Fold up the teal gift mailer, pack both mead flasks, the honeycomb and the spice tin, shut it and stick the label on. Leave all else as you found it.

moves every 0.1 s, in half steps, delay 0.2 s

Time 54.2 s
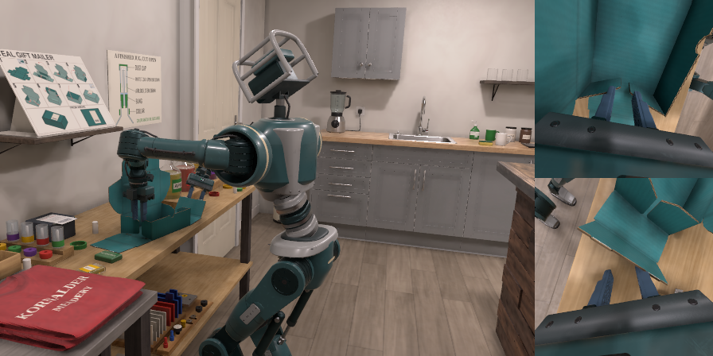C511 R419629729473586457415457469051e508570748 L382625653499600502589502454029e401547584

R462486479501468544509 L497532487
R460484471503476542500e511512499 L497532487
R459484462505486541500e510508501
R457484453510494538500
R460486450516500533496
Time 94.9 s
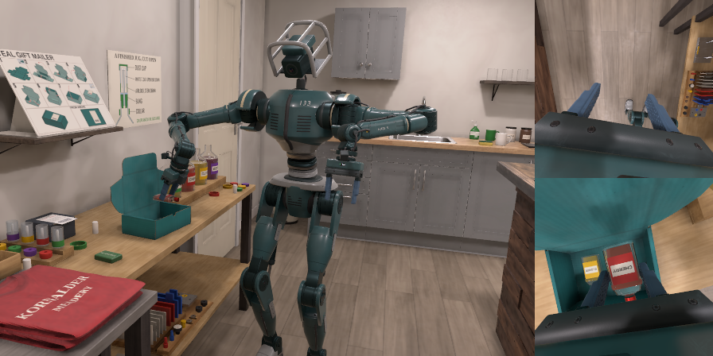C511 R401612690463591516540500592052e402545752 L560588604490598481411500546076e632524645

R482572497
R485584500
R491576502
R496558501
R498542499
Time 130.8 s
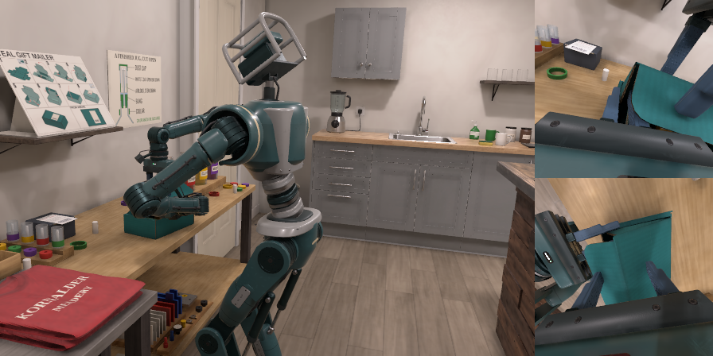C511 R401601665501600500410501544072e449536722 L392613652408517535534494594015e411584568

L526486441e503488451
L493486426e501468428
L485490450e516486434
L493496481e537518454
Le546534467
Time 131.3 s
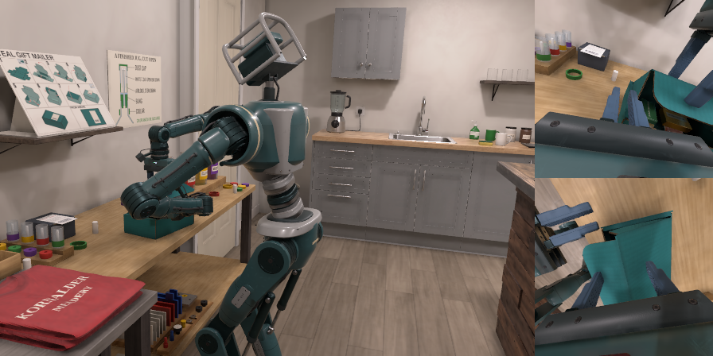C511 R401601665501600500410501544072e449535722 L396610639408518535535494594015e414581555

Le549534472
Le550534476
L498500499e554532477
Le555532480
L498500499e556532484
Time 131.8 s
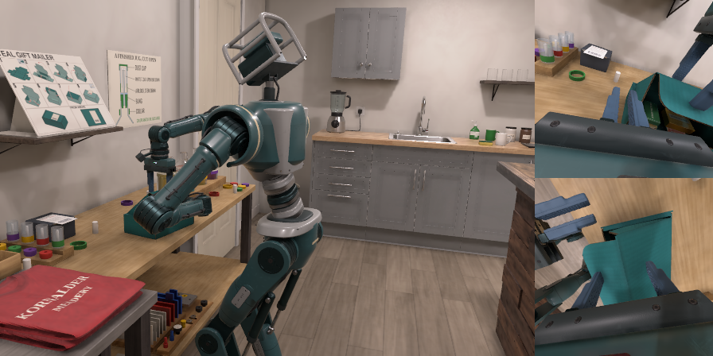C511 R401601665501600500410501544072e449535722 L396610639408518535535494594015e427590548

Le559530487
L501498498e563528490
R498502501 L499500498499498502500e564528493
Le567528498
L498500499e570526500
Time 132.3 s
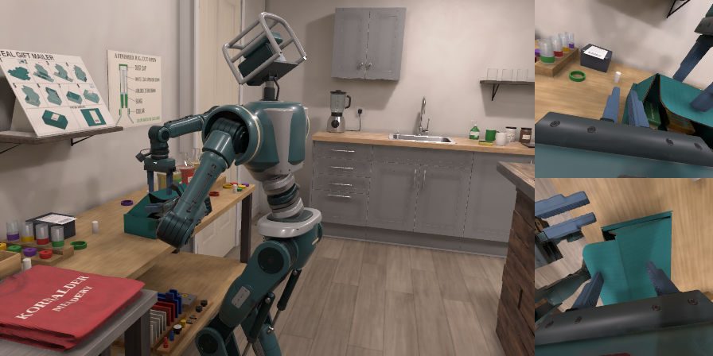C511 R401601665501600500410501544073e449536722 L396610639408518535535494594015e443598545

L499500498e574526503
L491502495502504492485e552514498
L472504490508512471500
L457504490513520454500
L456504502515526446500e397426451
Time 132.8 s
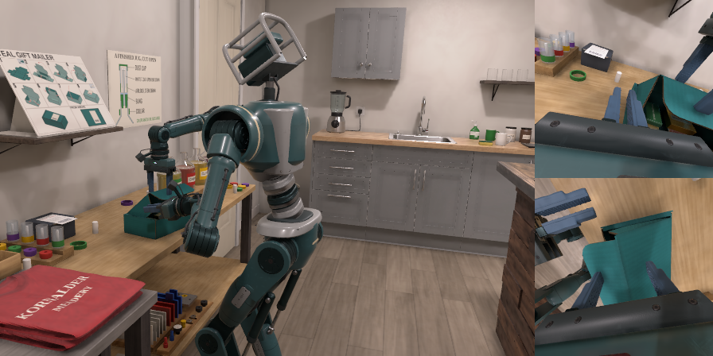C511 R401601666501600500410501544072e449536722 L393611638412525539537488592003e456601543

L459508514514528442500e375402456
L463512515512528441500e383390466
L466512511511524445500e411402478
L471510509511520453500e439424490
L473510509510518457500
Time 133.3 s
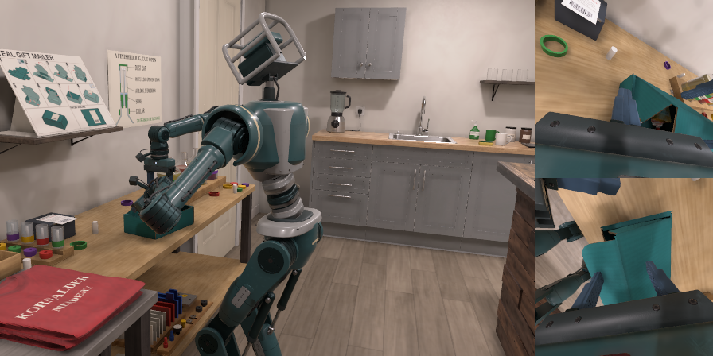C511 R401601666501600500410501544072e449536722 L382612639444557561542456579000e429578533

L470512512508520456500
L461514521504520462500
L453514527501520467500
L452516531500522469500
L452514532500524471500
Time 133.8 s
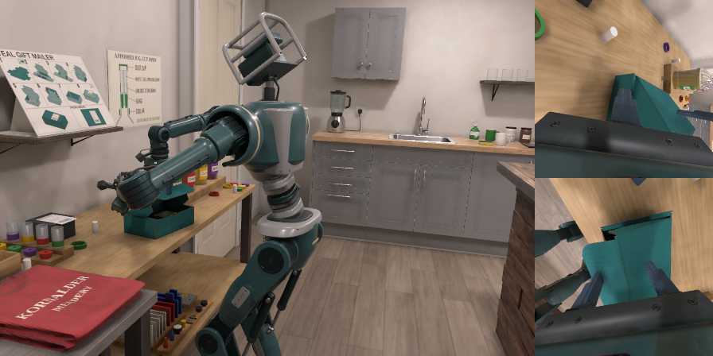C511 R401601666501600500410501544072e449536722 L371615644477567571535438570000e416567538

L456514534501522473500
L458514534501520475500
L458516532498520477500
L456516532498520477500
L470520542499518479500
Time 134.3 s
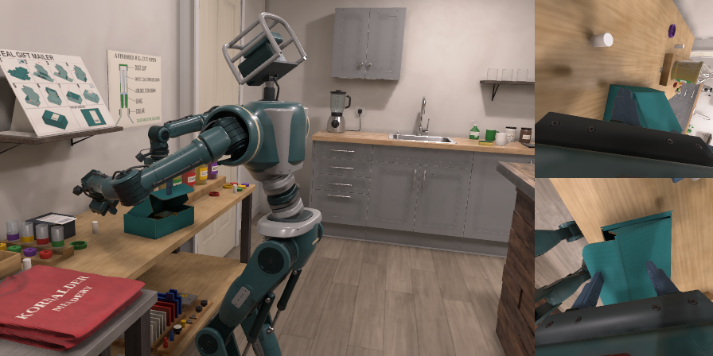C511 R401601666501600500410501544072e449536722 L358619653512568572532428562000e406572560

L497526565500512485500
L519530584498506493500
L534532588
L542528574
L544522545500498500500
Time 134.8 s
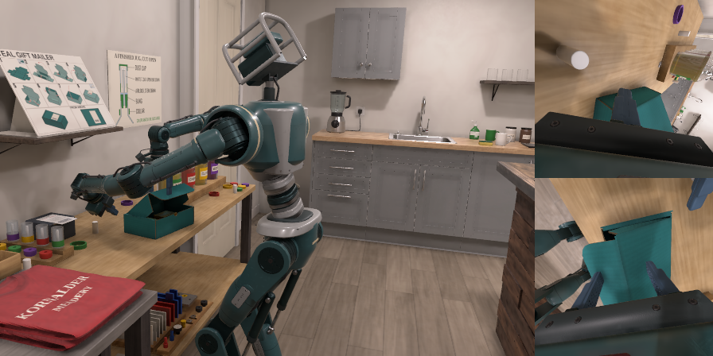C511 R401601666501600500410501544072e449536722 L359625671524566571530426560000e403574586

L542514520
L543510503e506510464
L536504497
L519502497
hold
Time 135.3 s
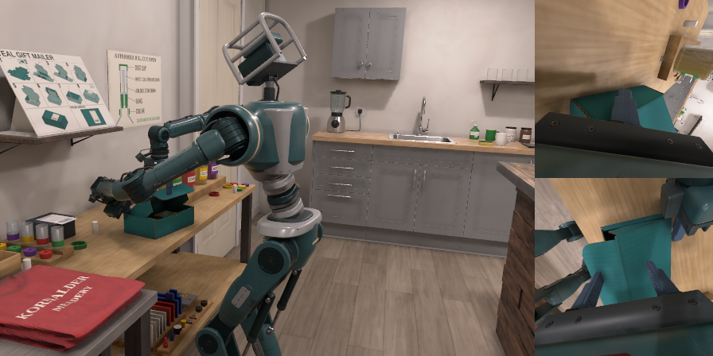C511 R401601666501600500410501544073e449536722 L370628677523567571530426560000e405577582

hold
R494514507499498502493
R489528511501496504486
R491536510508498517500
R496538505514500531489e501496504
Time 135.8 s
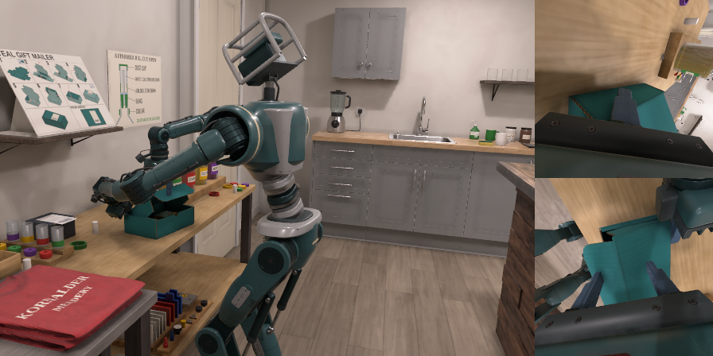C511 R400604666500600500410500543065e449537722 L371628676524567571530426560000e405577581

R502536501517500538500e501492504
R504534499517498538500e497494495
R504530499516500533500
R506526500515500529500
R506524500511500522500
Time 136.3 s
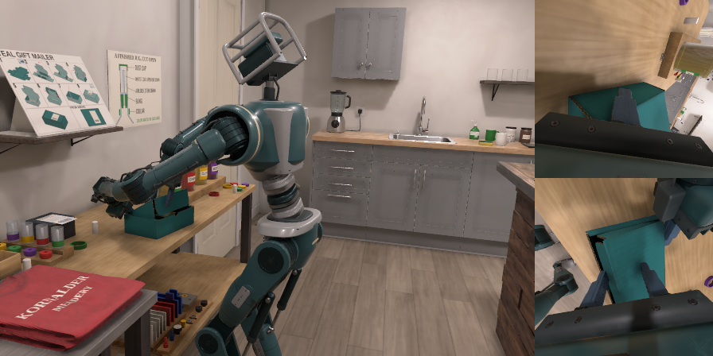C511 R401612666471595514415468541054e449536722 L371628676524567571530426560000e405577581

R504522499508500517500
R502520499508500517500
R504518499506500514503
R507512496499500498500
R510506494491500481500
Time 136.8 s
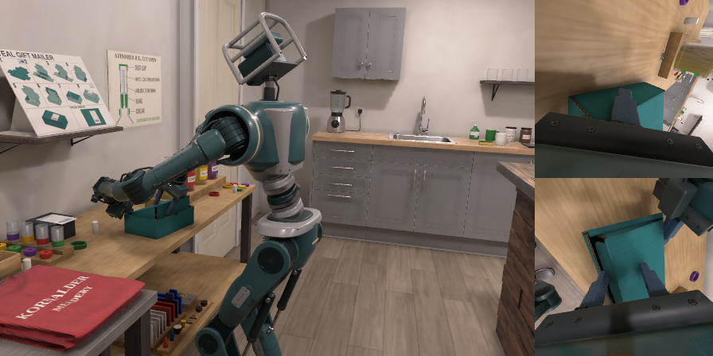C511 R402617666456587521421451538058e447539719 L371628676524567571530426560000e405577581

R512506495487500472497
R514508494486500467500
R514510494485500465500
R512510493483500464500e503510505
R512510493484500469500
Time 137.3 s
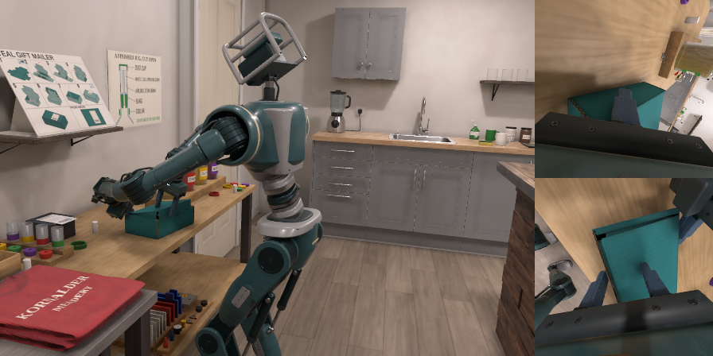C511 R405619665478597511412476542056e449541722 L371629677524567571530426560000e405577581

R510510494486500474500
R507510496489500478500
R505510497493500481500
R505510497494500486500
R505510497494500490500
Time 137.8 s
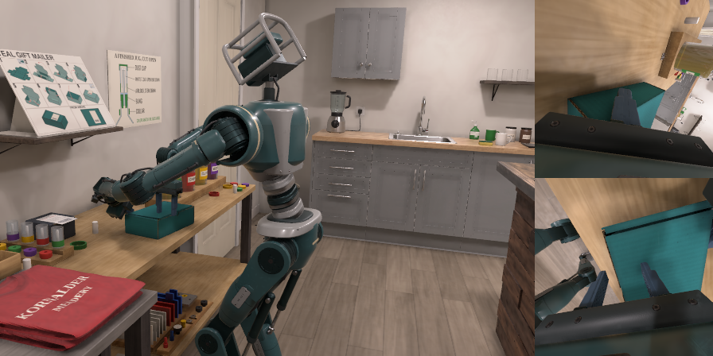C511 R407621663501600499410502543056e449544722 L371629677524567571530426560000e405578581

R504510499
R504510499501500498500
hold
hold
R504500499 L486474490
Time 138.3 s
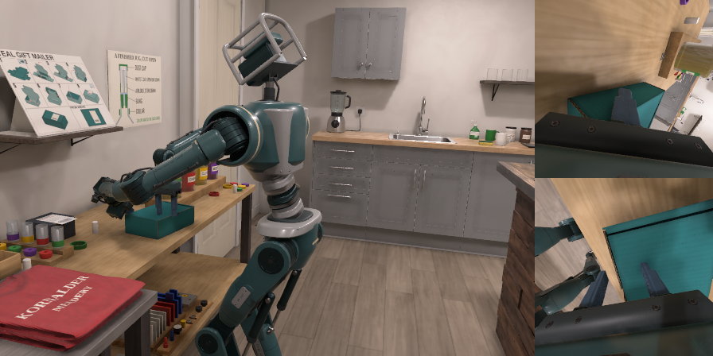C511 R408622663505600497410506543056e449546721 L371629676524567571530426560000e405578581

R504488499 L477444477
R501466502 L493430457
R497446510498506499460 L520434441499502504526
R493454533492534498460e519476538 L529456433491508516500
R486472558484566498460e535488561 L520480433485516533500
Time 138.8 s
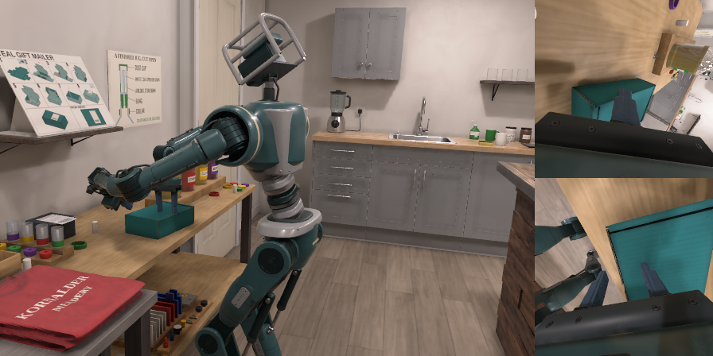C511 R408616664506600497411507544052e449543723 L371616668523567571531426560001e404573570

R484488574480582497460 L492496444475526555500
R483492578480586497466 L464502451467534570500
R483494578480586497500 L448502455463538577500
R482496580480586497500e557504559 L444504454462538579500
R483494578482586497500 L444502456462536579500
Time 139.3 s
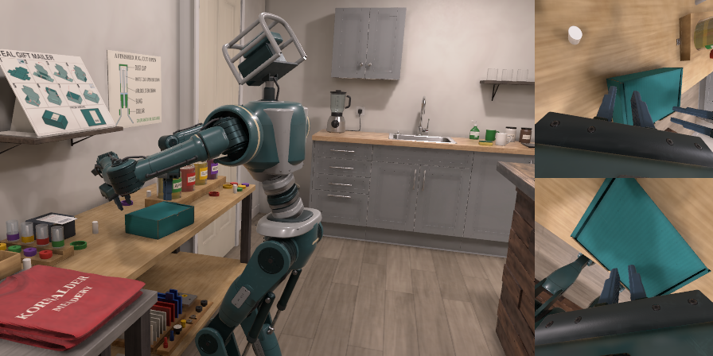C511 R404611685497597476469522592003e462543741 L365613652492589545578478558026e402563560

R483494578482586497500 L444502456462536579500
R484496574482582499500 L444502456462536579500e501484480
R486496567484572500500 L444502456464536579500
R491496541490542499500 L444500456464538579500
R496498514496514499500 L446502456464536577500
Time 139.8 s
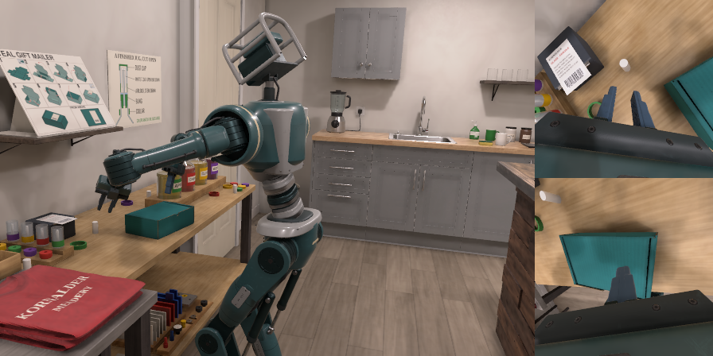C511 R400609703479593469533536587000e477544753 L352614641445579527583548528026e402558555

L446502456464534577500
L453502460468532570500
L471500476480520544500
L490498491493508517500
hold
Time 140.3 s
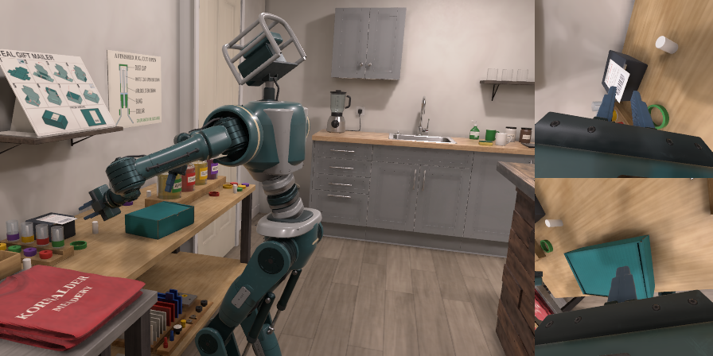C511 R399609705477592469539538584000e478544754 L339614630414543529540590486026e407562548

hold
L479516502500498500500
L459534505
L450540507
L454534508e489510534
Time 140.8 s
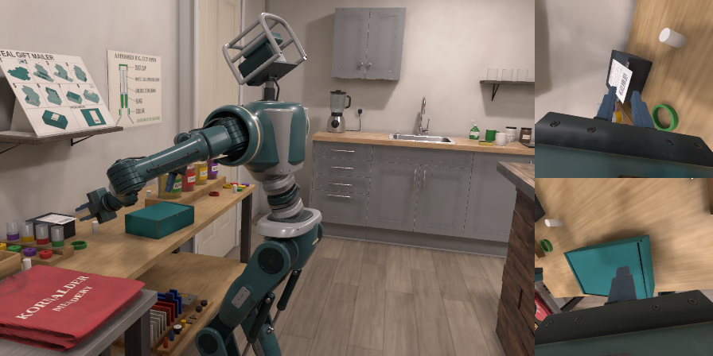C511 R399609705477592469538538584000e478544754 L335618631414542529540591486026e406564551

L458526509
L464516511500498500500
L475496508
L484474506
L491474502
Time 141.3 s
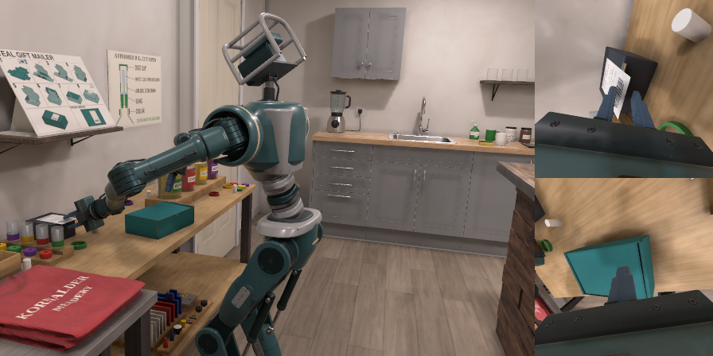C511 R399609705477592469538538584000e478544754 L324622633414542528540591487026e404566559

L498488499500500500487
L502502499
L504506499
hold
hold
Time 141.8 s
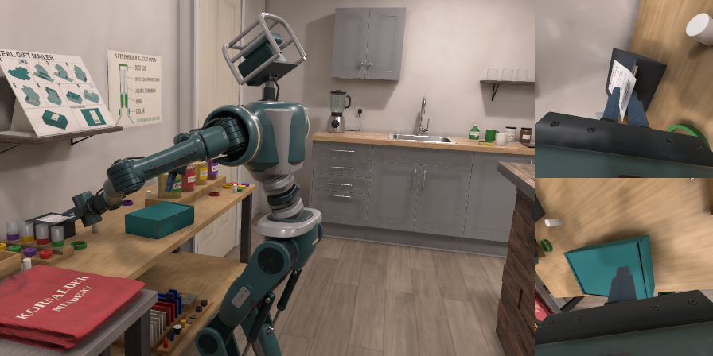C511 R399609705477592469538538584000e478544754 L324620633414542528540591487013e403565558

hold
L500502500500500500487
hold
hold
hold
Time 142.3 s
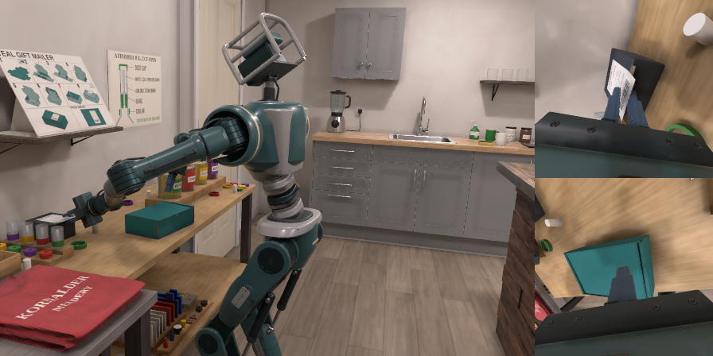C511 R399609705477592469538538584000e478544754 L324621633414542528540591487013e404565558

hold
hold
hold
hold
hold
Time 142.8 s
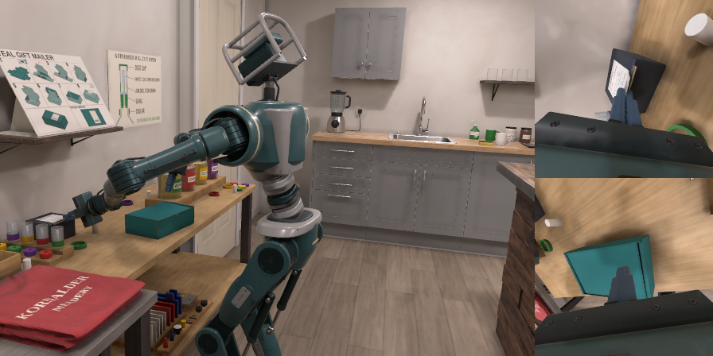C511 R399609705477592469538538584000e478544754 L324620633414542528539591487000e404565558

hold
hold
hold
L502498499
L502486499
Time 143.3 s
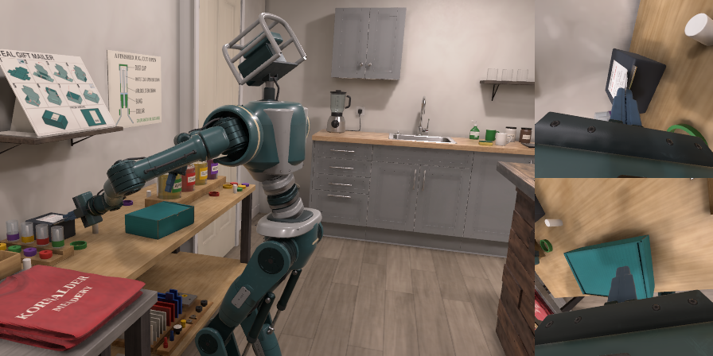C511 R399609705477592469538538584000e478544754 L324620633413541528539591487000e404565558

L502466499
L505446497
L507436498
L507434496
L505448497e496464484
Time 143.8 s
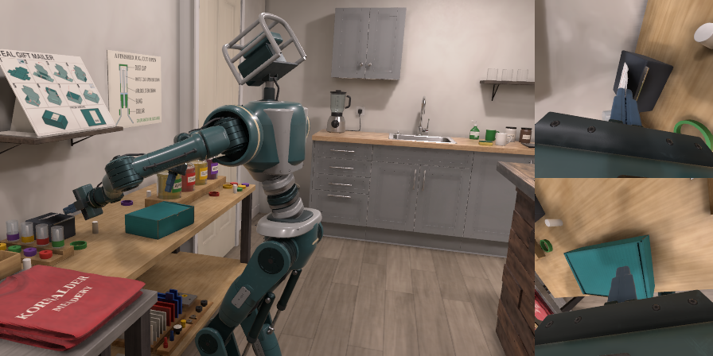C511 R399609705477592469538538584000e478544754 L325608633414542528540591487000e403560555

L502474499e498480493
hold
hold
hold
L521470514499502502500
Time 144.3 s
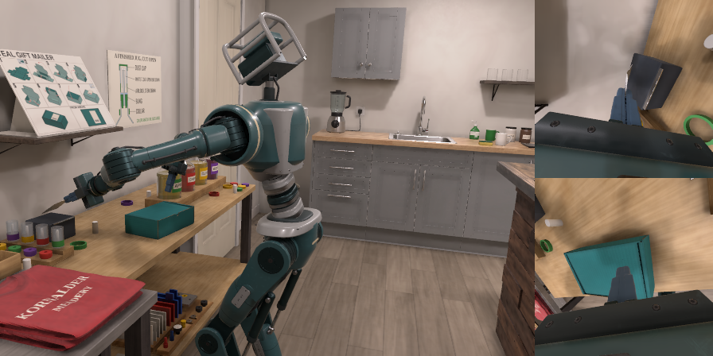C511 R399609705477592469538538584000e478544754 L326603632414542528540591487000e403556553

L543440526
L564420538501504502500
L580422549503504505500
L596444559503504505500e488490522
L608474567503504505500
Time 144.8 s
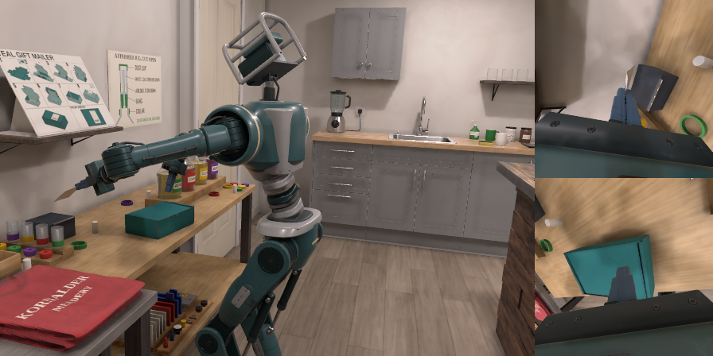C511 R399609705477592469538538584000e478544754 L339588640414540531538592487000e402552552

L610506567501504504500
L610530567501504504500
L608540567503504505500e494550577
L609540565503504503500e500550585
L609540565503504503500e506552591
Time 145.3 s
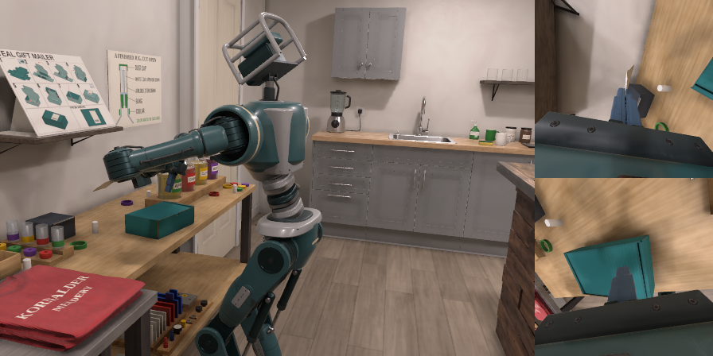C511 R399609705477592469538538584000e478544754 L368590658413536535533593487000e399560567

L609542565501504502500
L608542567501504504500
L605538564
L589532553501502502500
L568526541501504502500e531528562
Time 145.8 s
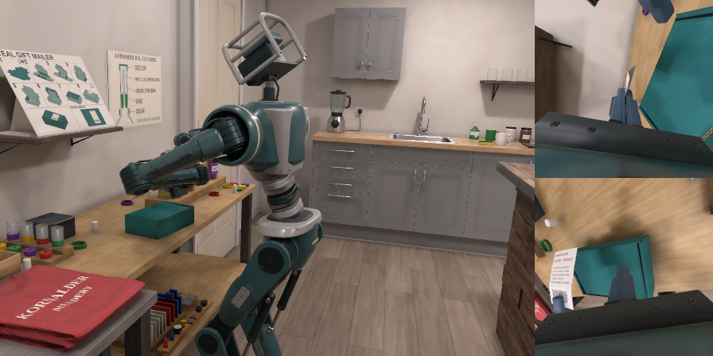C511 R399609705477592469538538584000e478544754 L397601676413532538529595487000e405575593

L537516523
hold
L500500500
hold
hold
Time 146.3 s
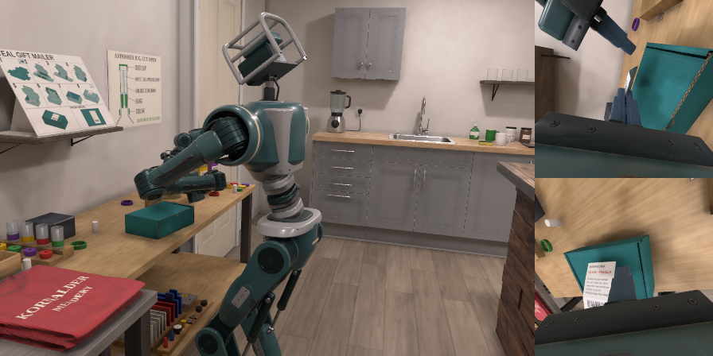C511 R399609705477592469538538584000e478544754 L406605681414531540528595487000e409579601

hold
R485506477 L499530498
R471512453e458500472 L498558493500498500500
R462516434 L502558492
R458520433 L507542496
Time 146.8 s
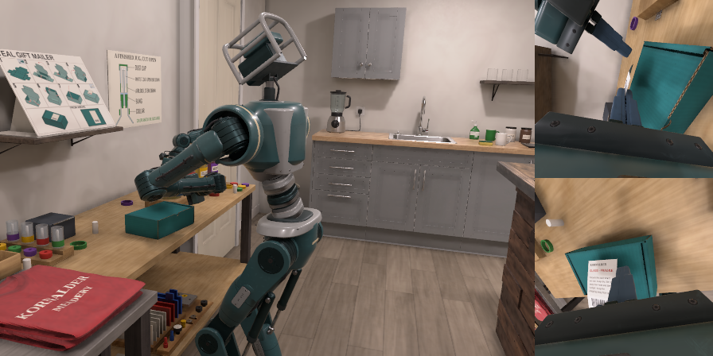C511 R396611700478592469538538584000e474545751 L406611681413531539528595487000e410582600

R468532444 L511532497
R479544461 L509528496
R491548479 L507516498
R498546493 L502506499500500500514
R500528500
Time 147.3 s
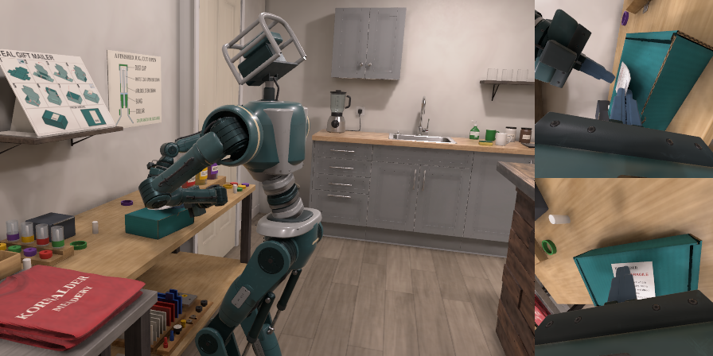C511 R389620687478592469539538584000e464550741 L408620680413531539528595487000e413586599

R500522500
hold
L504500499
L519492491
R500518500 L535484478499500498526e500500500
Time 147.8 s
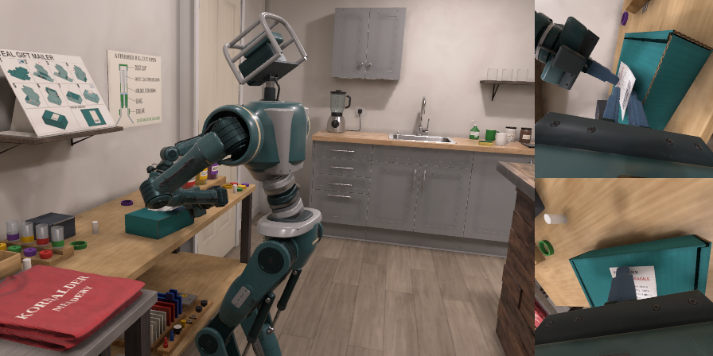C511 R389621687477592469538538584000e464551741 L409619680413531539528595487014e414586599

R502504501 L532474459495500488500
R507490498 L511466443490500477500
R531484486e510480515 L479458426483500462500
R554488475 L457454416477502454500
R545514481 L446458411477502454500
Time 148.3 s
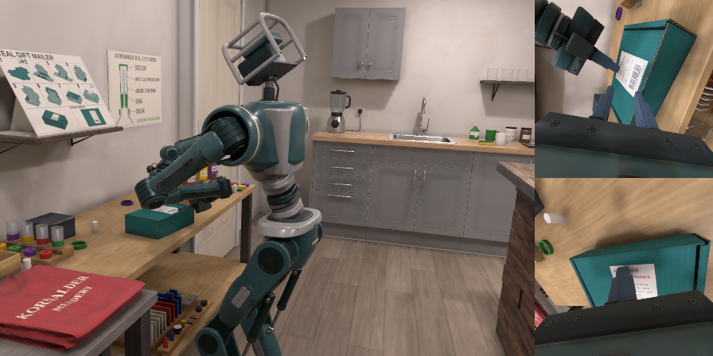C511 R392619686478592469539538584000e465549742 L413612667420548536544588480040e409582590

R521536491 L442466410479502457500e470428380
R505530497 L435478410482500460500e485424380
R502518499 L432486409483500464500
R502504499 L432492409483500464500
R509488496 L432492413482500466500
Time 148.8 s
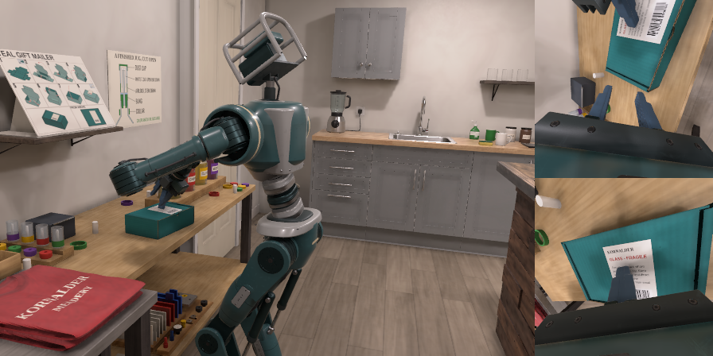C511 R397621684476592469538538584000e467550744 L397604643446580525573560466040e403564558

R533482484 L445492429485500471500
R552488475 L461494446489500478500
R545516481e510498509 L479496471
R521536491
R505530497 L500502500
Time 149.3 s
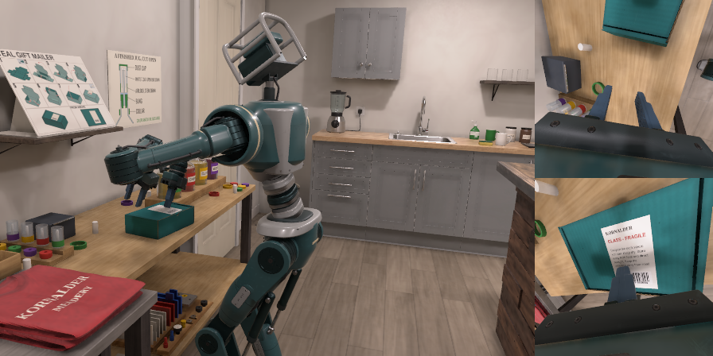C511 R406620680477592469539538584000e469548747 L385601626466593516584538461040e407554543

R502518499 L500502500
R502502499
R506482502501500496540
R518460517
R533446540
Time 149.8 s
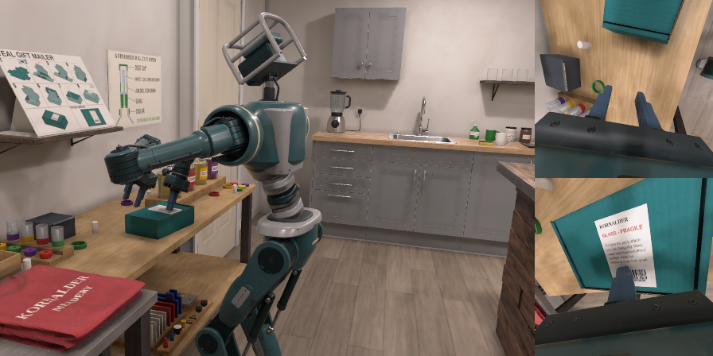C511 R407620679478593470539537584001e469548747 L384602626466593516584538461040e407554543

R548450559
R560460570e581472551
R564466576e591472547
R566468576
R566468576
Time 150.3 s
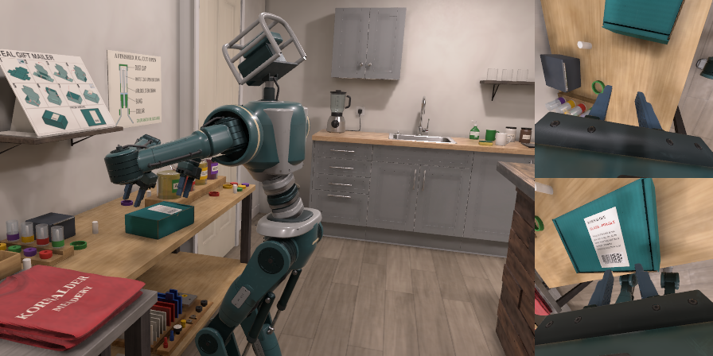C511 R420608695477593470539537584040e488540759 L385602626466593516584538461040e407554543

R563468573500500500500
R550474559
R534480542
R517490523
hold
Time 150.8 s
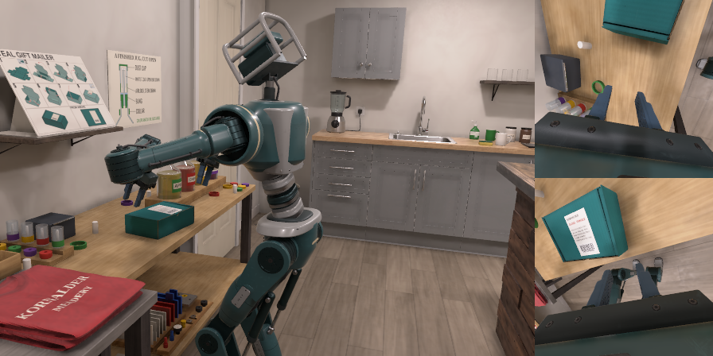C511 R435601712477592469538538584040e512537765 L385602626466593516584538461040e407554543

hold
hold
hold
hold
hold
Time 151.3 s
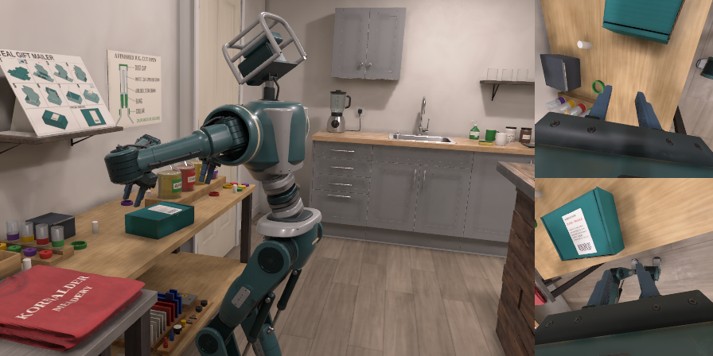C511 R435600713477593470538537584040e513537765 L385602626466593516584538461040e407554543

hold
hold
hold
hold
hold
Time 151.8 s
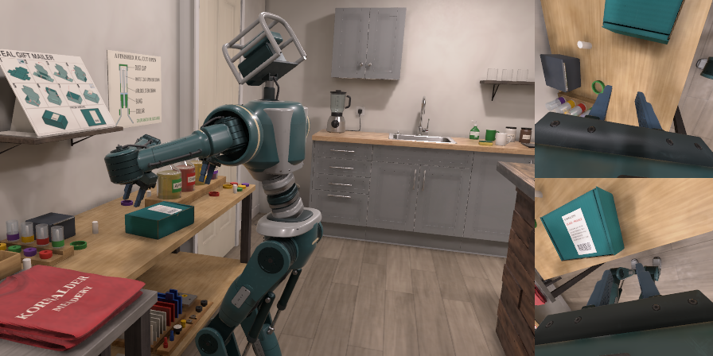C511 R435600713477593470539537584040e513537765 L385602626466593516584538461040e407554543

done
